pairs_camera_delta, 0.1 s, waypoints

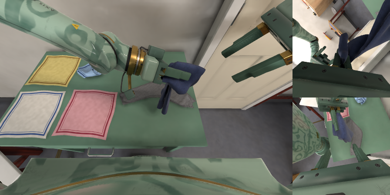R 205 -79 260, -56 39 73, 5 -86 50, 70. L 103 -62 304, 95 19 24, -12 -50 86, 6. Base. Head 0 60. Camera 1302, 0 -50 -87

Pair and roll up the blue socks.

R: position x=+0 y=+0 z=-1 | L: position x=+0 y=-1 z=+0 rotation rx=+13.7 ry=+2.7 rz=+3.3 grip=-6 | base forward=+0 left=+0 turn_left=+0.0 | head pan=+0.0 tilt=-0.6
